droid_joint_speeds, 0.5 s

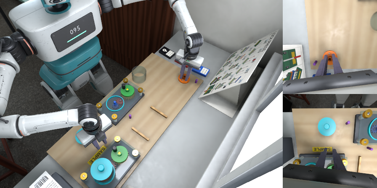R joints 86 44 -90 99 -93 87 59, 474 -206 62, 0 0 -100, 7 100 0, 26. L joints 104 52 -122 84 -78 70 -51, 510 363 34, 0 -1 -100, -98 -21 0, 19. Torso joints 308. Base. Camera 820 -324 909, -38 42 -82, 73 68 0

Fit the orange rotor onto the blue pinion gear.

[0.00, 0.00, 0.00, 0.00, 0.00, 0.00, 0.00, 0.80, 0.13, 0.00, 0.03, 0.14, 0.01, 0.12, 0.32, 1.00, 0.000, 0.000, 0.000, 0.000]
